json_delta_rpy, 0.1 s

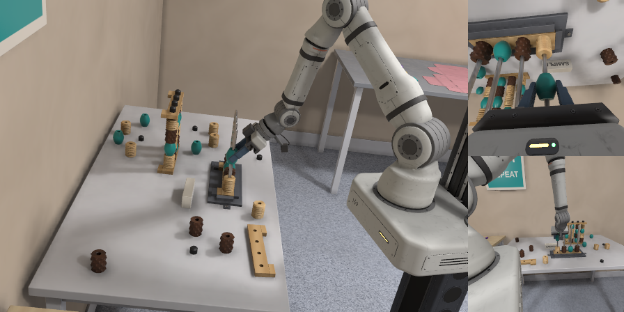R 416 -412 157, 64 -18 -75, 26 97 -1, 39. Base. Camera 876 996 916, -28 -84 -46, -96 25 12

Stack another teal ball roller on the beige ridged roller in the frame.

{"arm": {"position": {"x": 0.0, "y": -0.1, "z": -13.5}, "grip": 0.00}}
